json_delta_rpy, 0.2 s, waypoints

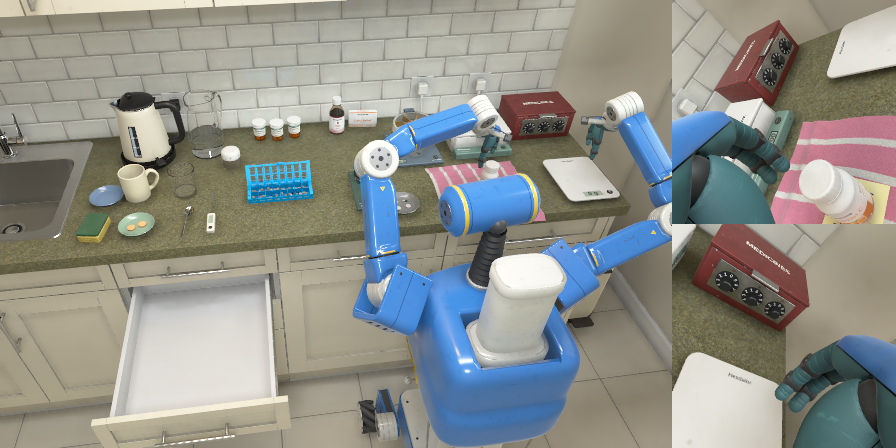R 474 -491 446, 0 1 -100, 91 -41 0, 60, tips 15 9 125, 22 84 126, 4 84 125. L 488 -164 440, 0 0 -100, -77 64 0, 71, tips 15 -4 124, 21 -90 125, 4 -90 125. Base. Camera -770 476 1364, 74 -11 -67, -15 -99 0

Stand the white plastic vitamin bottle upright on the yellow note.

{"right": {"position": {"x": -0.1, "y": 1.1, "z": 0.8}, "rotation": {"roll": -0.1, "pitch": 0.0, "yaw": 0.0}, "index": {"index_x": 0.0, "index_y": 0.2, "index_z": 0.0}, "middle": {"middle_x": 0.0, "middle_y": 0.2, "middle_z": 0.0}}, "left": {"position": {"x": -27.1, "y": 47.0, "z": 28.0}, "rotation": {"roll": 0.1, "pitch": 0.2, "yaw": 0.0}, "thumb": {"thumb_x": 0.0, "thumb_y": -0.1, "thumb_z": 0.0}, "index": {"index_x": -0.1, "index_y": -0.6, "index_z": 0.0}, "middle": {"middle_x": 0.1, "middle_y": -0.8, "middle_z": 0.0}}, "base": {"forward": -0.1, "left": 0.0, "turn_left": 0.0}}
